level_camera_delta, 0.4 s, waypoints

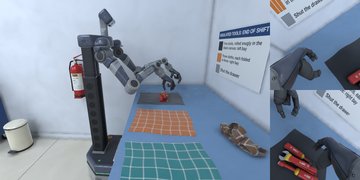R 273 371 1184, 0 100 9, 100 0 -5, 39, tips 15 20 124, 24 74 125, 7 74 125, -10 40 66, -22 40 59. L 385 359 1370, -5 98 -20, -97 0 25, 39, tips 15 -20 124, 24 -74 126, 6 -74 125, -10 -40 66, -22 -39 59. Base. Camera 1282, -1 30 95, 100 4 0

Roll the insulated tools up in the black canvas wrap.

R509498491502499499501t500499500i500500500m500500500l500500500 L500500500500500500499t500500500m500500500r500500500l501500499 B500500500
